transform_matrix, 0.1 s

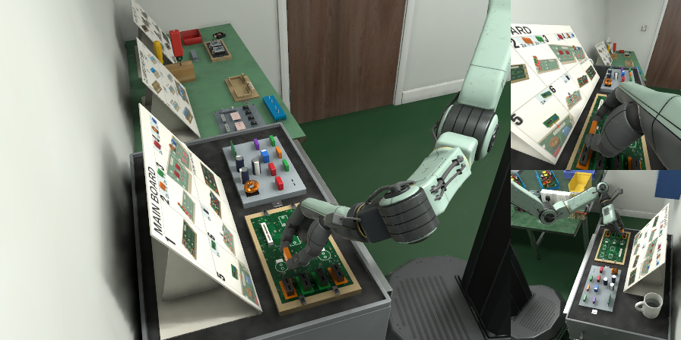R 607 368 67, 58 10 -81, 19 -98 2, 12, tips 19 35 148, 21 77 150, 8 54 76, -14 52 67. Camera 639 934 710, 2 -79 -61, -100 3 -8
matrix: 0.795 0.192 0.576 0.607 0.167 -0.981 0.097 0.368 0.584 0.019 -0.812 0.067; gripper: 0.012; thumb: 0.019 0.035 0.148; index: 0.021 0.077 0.150; middle: 0.008 0.054 0.076; ring: -0.014 0.052 0.067

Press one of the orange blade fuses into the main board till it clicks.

matrix: 0.795 0.200 0.573 0.609 0.169 -0.980 0.107 0.396 0.582 0.012 -0.813 0.058; gripper: 0.000; thumb: 0.020 0.048 0.145; index: 0.022 0.063 0.146
